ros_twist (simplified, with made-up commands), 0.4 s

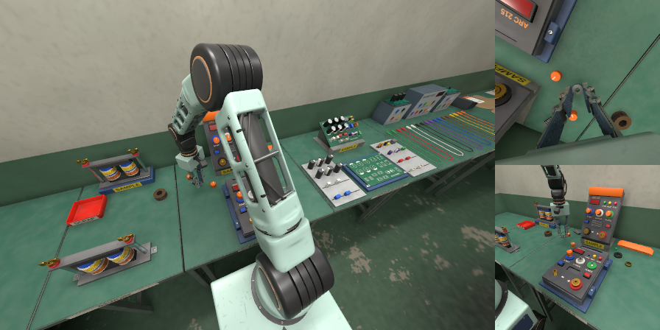R 519 135 79, 0 0 -100, -69 72 1, 23. Base. Camera -5 105 681, 64 -26 -72, -37 -93 0

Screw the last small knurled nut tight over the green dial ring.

twist: {linear: {x: -0.076, y: -0.136, z: 0.049}, angular: {x: 0.02, y: -0.01, z: 0.72}}
gripper: {position: 0.010}
cmd_vel: {linear: {x: 0.000, y: 0.000}, angular: {z: 0.000}}
